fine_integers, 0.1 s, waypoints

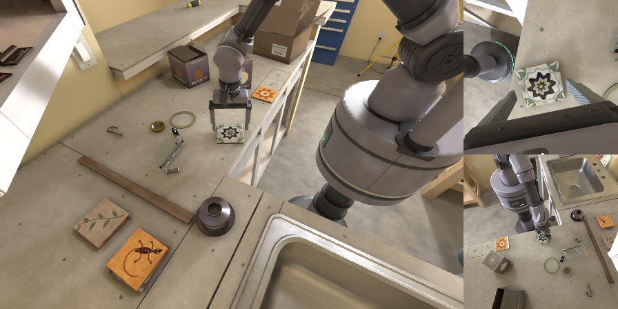R 489 144 963, 0 0 -100, 88 48 0, 110. Camera 218 650 1472, 30 -58 -76, -88 -47 0
48939,14449,96331,15957,27056,-33,11000

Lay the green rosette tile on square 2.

49025,14480,95092,15970,27069,67,11000
